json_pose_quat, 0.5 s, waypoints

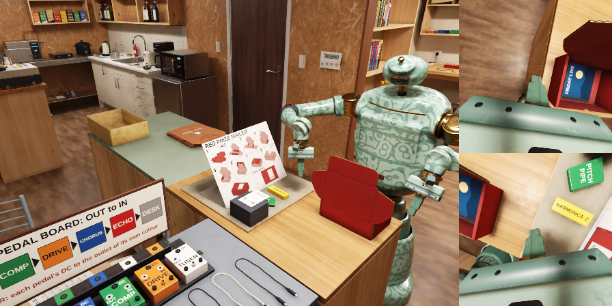R 508 -174 120, 15 21 -97, 65 -76 -6, 0. L 438 284 134, 41 -6 -91, 7 -99 10, 0. Base. Camera 1517 671 814, -54 -74 -42, -80 60 -2
{"right": {"position": [0.508, -0.174, 0.120], "rotation": [0.072, -0.931, -0.341, -0.105], "gripper": 0.000}, "left": {"position": [0.438, 0.284, 0.134], "rotation": [0.042, 0.976, 0.045, 0.207], "gripper": 0.000}, "base": [0.000, 0.000, 0.000]}

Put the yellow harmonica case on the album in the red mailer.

{"right": {"position": [0.549, -0.204, 0.110], "rotation": [0.056, -0.785, -0.614, -0.066]}, "left": {"position": [0.438, 0.283, 0.134]}}
